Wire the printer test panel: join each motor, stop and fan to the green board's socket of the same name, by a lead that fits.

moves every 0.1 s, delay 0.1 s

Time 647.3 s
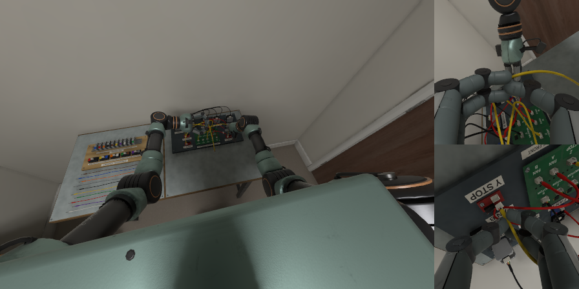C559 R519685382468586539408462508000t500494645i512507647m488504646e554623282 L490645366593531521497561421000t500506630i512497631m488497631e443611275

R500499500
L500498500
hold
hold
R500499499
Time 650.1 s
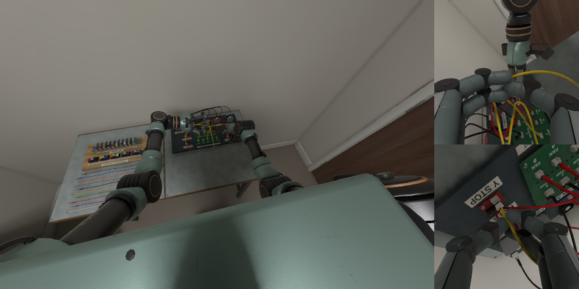C559 R519686382475584548410461522000t500494645i512507647m488504646e551625276 L490645366593531521497561421000t500506630i512497631m488497631e443610276

R500504499501507500500
R500505498
R500504498500502500500
R501503499
R501503499
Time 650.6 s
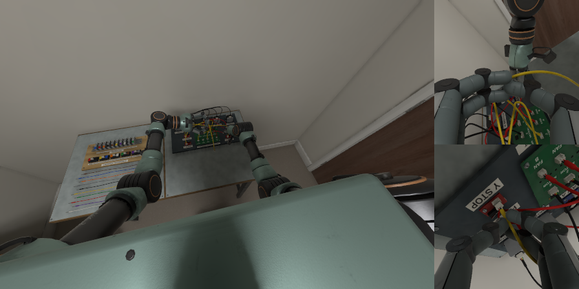C559 R519688382478584550412461527000t500494645i512507647m488504646e550625276 L490645366593531521497561421000t500506630i512497631m488497631e444610276

hold
hold
R500499499
R500497499
R500497498500502500500
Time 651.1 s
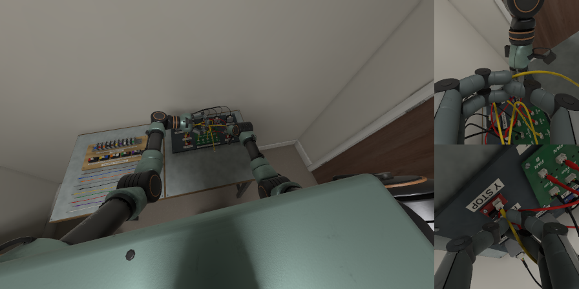C559 R519688382479584550412461528000t500495645i512507647m488504646e550625276 L490645366593531521497561421000t500506630i512497630m488497631e443610276

R500498498500505500500
R500500498
R500501499
R500502499
R500503499
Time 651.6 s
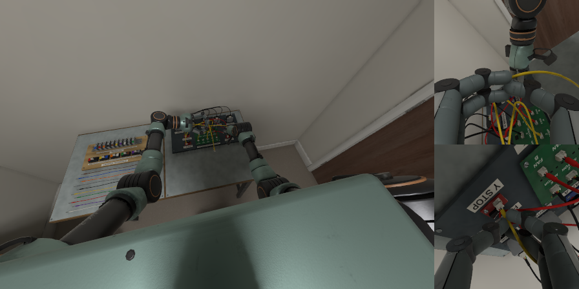C559 R519688382481584551413461532000t500495645i512507647m488504646e549625275 L490645366593531521497561421000t500506630i512497630m488497631e444610276

hold
R500502498
hold
hold
hold
